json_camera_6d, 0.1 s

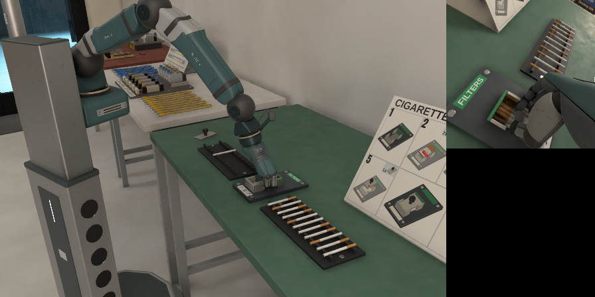R 126 98 1228, 12 64 76, 36 68 -64, 0, tips 17 36 106, 19 54 108, 6 43 68. Base. Camera 590, -6 -92 -38
{"arm": {"position": [0.126, 0.098, 1.228], "rotation": [0.927, -0.344, 0.152, 0.358, 0.684, -0.636], "gripper": 0.000, "thumb": [0.017, 0.036, 0.106], "index": [0.019, 0.054, 0.108], "middle": [0.006, 0.043, 0.068]}, "base": [0.000, 0.000, 0.000]}

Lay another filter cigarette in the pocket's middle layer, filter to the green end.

{"arm": {"position": [0.125, 0.098, 1.229], "rotation": [0.928, -0.343, 0.149, 0.355, 0.685, -0.636], "gripper": 0.004, "thumb": [0.017, 0.033, 0.106], "index": [0.018, 0.059, 0.108], "middle": [0.006, 0.043, 0.069]}, "base": [0.000, 0.000, 0.000]}
